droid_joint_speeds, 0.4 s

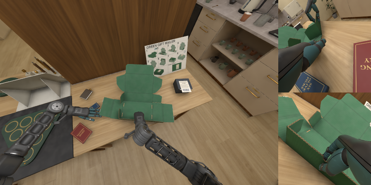R joints 6 14 -54 120 -18 -85 49, 389 12 829, 7 2 -100, 99 9 8, 0, tips 17 40 124, 22 53 125, 3 50 124, -13 48 121. L joints 4 60 -18 90 104 -72 -88, 421 375 795, 2 -10 -99, -8 99 -10, 28, tips 56 -104 74, 28 -143 97, 4 -150 106, -17 -145 98. Torso joints 357. Base. Head 0 60. Camera 227 0 1505, 50 0 -87, 0 -100 0

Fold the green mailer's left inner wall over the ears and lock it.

[0.00, 0.00, 0.00, 0.00, 0.00, 0.00, 0.00, 1.00, 0.000, 0.000, 0.000, 0.000, 0.000, 0.000, 0.000, 0.000, 0.000, 0.000, 0.000, 0.000, 0.10, 0.19, -0.02, 0.41, -0.06, 0.03, 0.44, 0.71, 0.000, 0.000, 0.000, 0.000, 0.003, 0.004, 0.000, 0.000, 0.000, 0.000, 0.000, 0.000, 0.000, 0.000, 0.000, 0.000, 0.00, 0.00]
